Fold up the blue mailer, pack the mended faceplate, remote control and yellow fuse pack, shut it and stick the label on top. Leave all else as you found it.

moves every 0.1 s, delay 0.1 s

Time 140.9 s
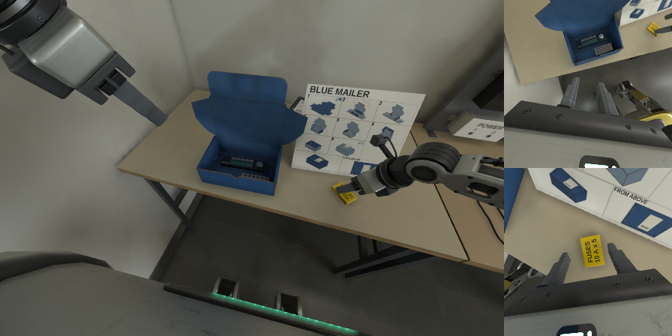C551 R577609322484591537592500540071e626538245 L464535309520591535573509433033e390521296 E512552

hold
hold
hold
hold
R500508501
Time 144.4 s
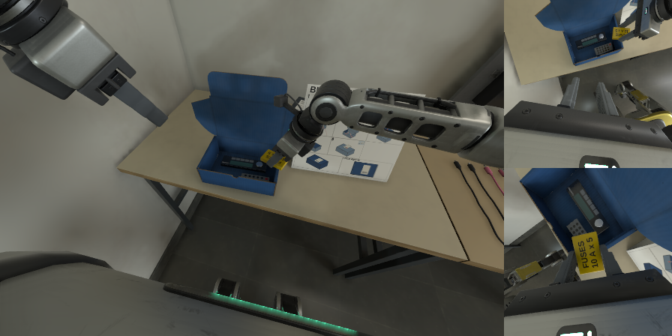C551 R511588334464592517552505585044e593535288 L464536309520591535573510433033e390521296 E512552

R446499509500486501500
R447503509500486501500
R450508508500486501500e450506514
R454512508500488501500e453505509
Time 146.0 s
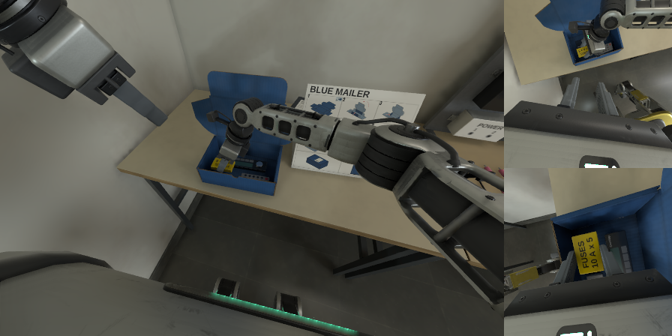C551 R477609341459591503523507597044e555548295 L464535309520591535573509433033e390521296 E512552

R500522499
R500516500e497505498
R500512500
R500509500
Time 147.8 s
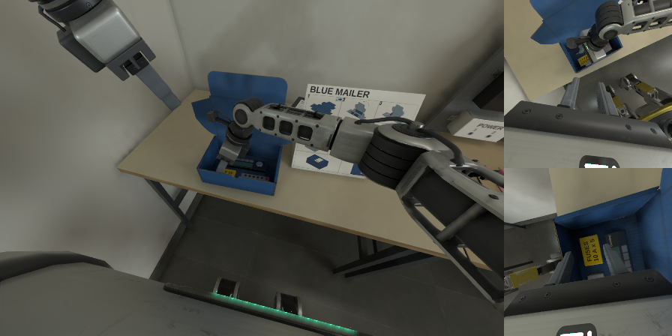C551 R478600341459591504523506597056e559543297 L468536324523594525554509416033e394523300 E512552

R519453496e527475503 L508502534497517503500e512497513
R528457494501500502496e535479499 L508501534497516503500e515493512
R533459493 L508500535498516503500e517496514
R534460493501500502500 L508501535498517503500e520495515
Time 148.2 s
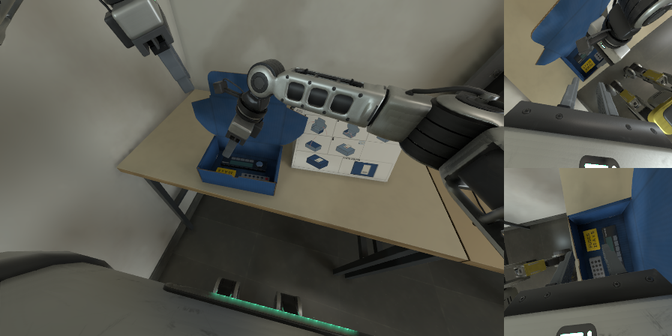C551 R489580338457590505524505597052e573533296 L471536339524596515531507405033e401522306 E512552

R534460494501500502500 L508501534498517503500e522492515
R536462496501499502494 L508501534498516503500e522487513
R539465499501499503500 L508501534498516503500e524489513
R542470503501500503497 L507500535498517503500e529489514
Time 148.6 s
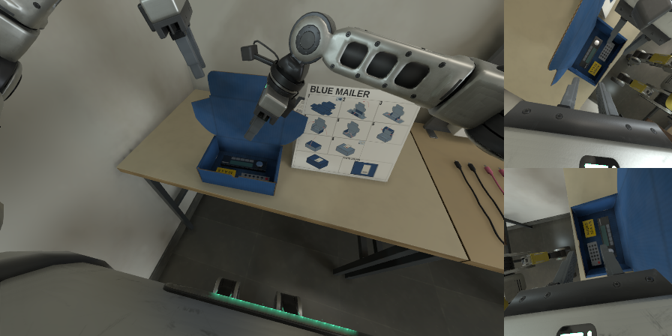C551 R505563337453588507523504597046e588527291 L474537354522597505506503400033e412517313 E512552

R545478509501500503500 L507501533499516503500e530488513
R547486515501500503496 L507500531499514503500
R547494521502500503500 L506500529499513503500
R546502525502500503497 L505500525499512502500
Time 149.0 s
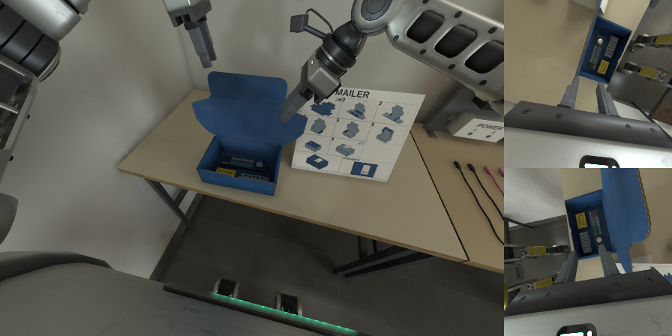C551 R525556343449586510523502597039e599527285 L477538368518598497483500401033e426513318 E512552

R542508526502500503500 L503500514499507501500
R538511526502500503500
R530511521 L500499501
R522508515501501501500
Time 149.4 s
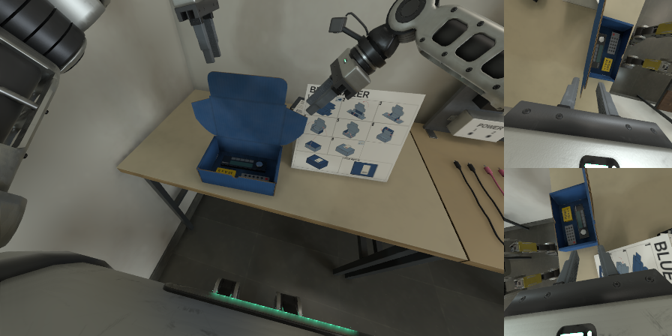C551 R540560352446583512523501597036e601530283 L478538371517598494477498403033e432512319 E512552

R511505508
hold
hold
hold
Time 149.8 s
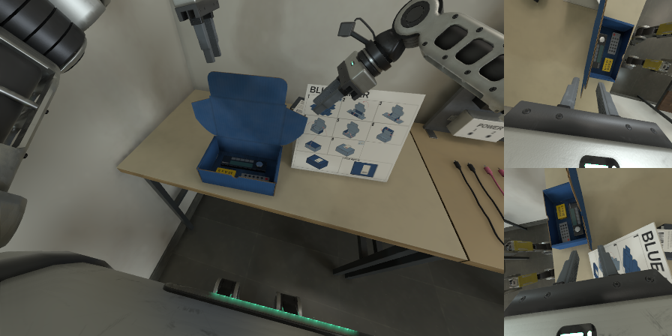C551 R544562355445583512523501597036e601531283 L478538371517598495477499403033e432512319 E512552

hold
hold
L500500499
L499500499
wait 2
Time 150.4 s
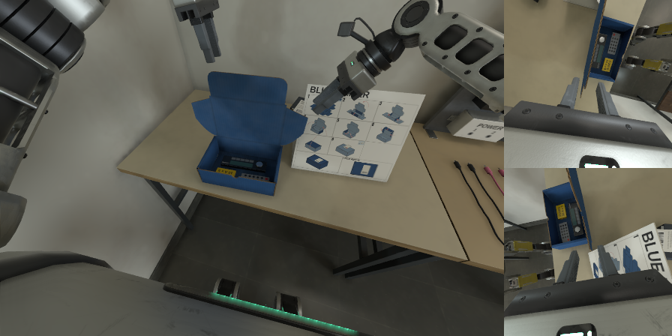C551 R544561355445583513523501597036e601531283 L478538371517598495477499403033e431512319 E512552

hold
R494509503500499500496 L502510500
R488518504500499500492 L503521500500500500496
R485522504 L503525500
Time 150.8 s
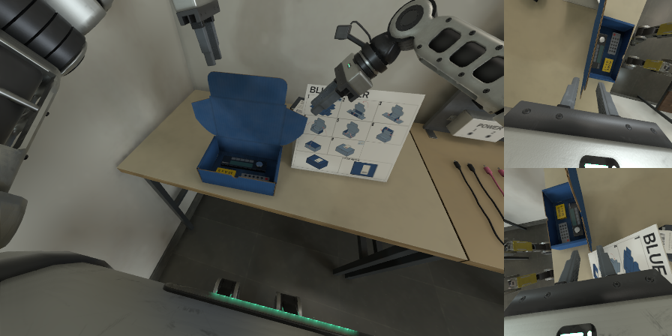C551 R542565356445583512523501597028e599533284 L479542371517598495477499403031e430514319 E512552

R486520504500500500496 L504523499500500500493
R488519503e494505503 L504520498
R490516502 L503517499
R494509501 L501511500
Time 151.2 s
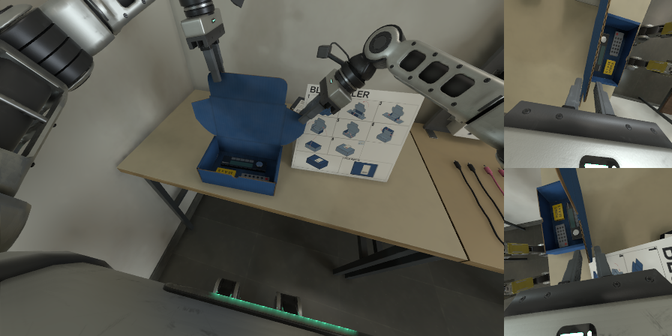C551 R536573357445583512523501597024e597535286 L480551371517598495477499403024e429519319 E512552

hold
hold
R500500500500500500476 L500499500500500500476
hold
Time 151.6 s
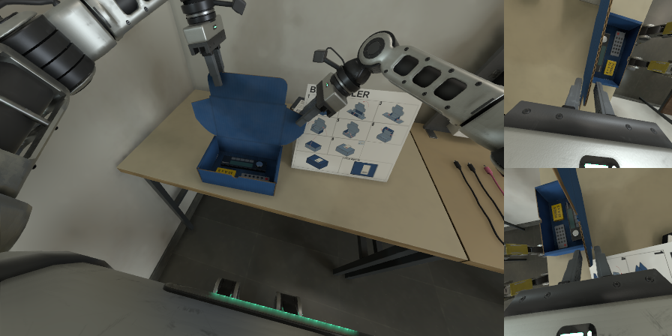C551 R536574357445583512523501597022e596536286 L480552371517598495477499403021e428520319 E512552

L500500500
hold
L500500500502500500500
L499501497508500498500
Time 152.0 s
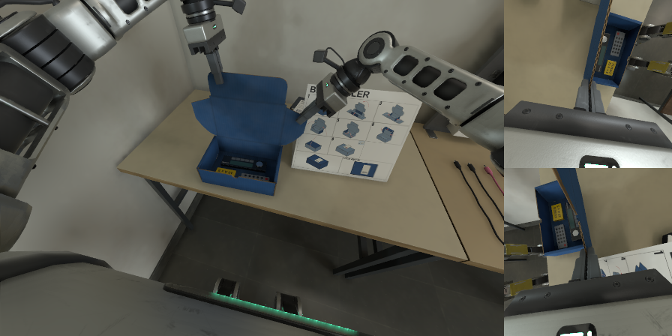C551 R536574357445583512523501597002e596536286 L480552371517598496477500403002e428520319 E512552

L499501495515500497500e466505488
L498501493518500496500
L498502493519500496500
L499503494519500496500
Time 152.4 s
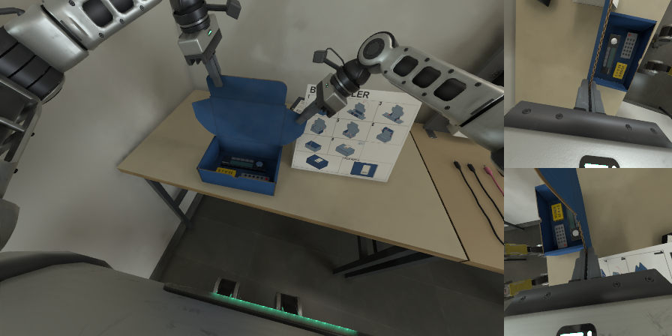C551 R536574357445583512522501597002e596536286 L479552368523595520478525406002e413523314 E512552

L499503494519500496500
L499504494519500496500
L499504495519500496500
L499505495519500496500
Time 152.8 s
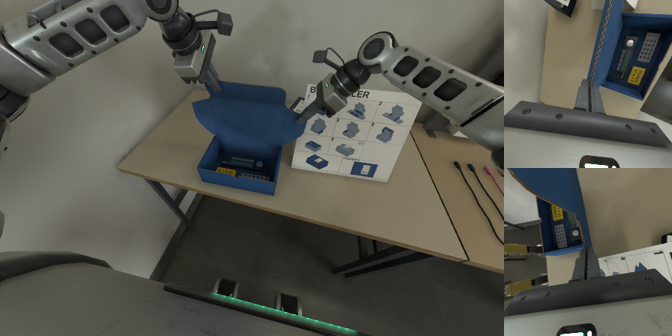C551 R536574357446583512523500597002e596536286 L479554365529584546481552417002e402527307 E512552

L499505496519500496500
L499506496519500496500
L499506496519500496500
L499507496519500496500
